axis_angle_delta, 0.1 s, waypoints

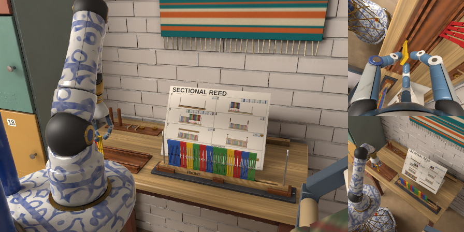R 340 325 121, -1 1 -100, 94 34 -1, 22, tips 0 -18 146, 17 9 147, -17 10 146. Base. Camera -251 -632 664, 67 63 -39, 67 -74 -3

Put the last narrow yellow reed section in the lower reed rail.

position: 0.0 0.0 0.0; rotation: -0.66 -0.75 0.07 0.3; gripper: 1.3; thumb: 0.0 0.5 0.0; index: -0.4 -0.2 0.0; middle: 0.4 -0.2 0.0
